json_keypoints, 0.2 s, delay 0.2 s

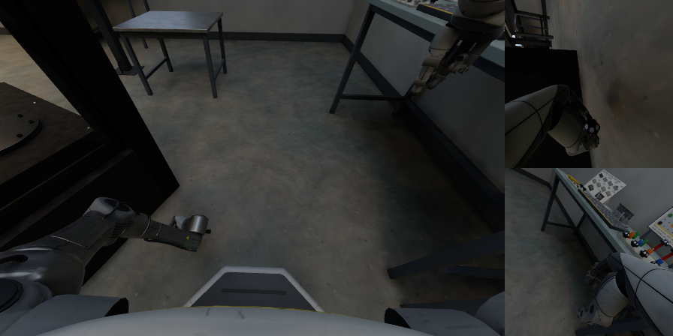R 521 -351 800, 0 0 -100, 57 -82 0, 44, tips 14 20 134, 26 81 136, 7 81 136, -11 44 71. L 432 413 74, -44 63 -65, -87 -47 13, 16, tips 15 -28 134, 17 -72 135, 7 -49 67, -11 -47 60. Base. Camera 130 2 973, 64 2 -77, 3 -100 0
{"right": {"points": [520.2, -351.1, 920.0, 502.2, -325.1, 799.9, 538.8, -377.6, 800.1], "thumb": [13.6, 20.5, 134.1], "index": [25.7, 80.7, 135.8], "middle": [7.1, 80.8, 135.6], "ring": [-10.8, 43.7, 71.0]}, "left": {"points": [484.0, 338.2, 152.0, 415.8, 404.7, 76.8, 447.5, 421.8, 71.9], "thumb": [14.9, -27.8, 133.8], "index": [17.1, -71.9, 135.1], "middle": [7.2, -48.8, 67.5], "ring": [-11.1, -47.1, 60.1]}, "base": [0.0, 0.0, 0.000]}

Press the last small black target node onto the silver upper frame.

{"right": {"points": [520.2, -351.2, 920.0, 502.0, -325.0, 799.9, 538.9, -377.8, 800.1], "thumb": [13.7, 19.9, 133.9], "index": [26.3, 80.6, 135.3], "middle": [7.7, 81.2, 135.7], "ring": [-10.8, 43.8, 70.9]}, "left": {"points": [498.4, 318.8, 245.9, 444.1, 385.9, 161.9, 463.3, 394.4, 159.0], "thumb": [15.8, -39.7, 131.1], "index": [18.3, -61.1, 132.5], "middle": [7.2, -48.4, 67.2], "ring": [-11.1, -47.2, 60.1]}, "base": [0.0, 0.1, 0.000]}
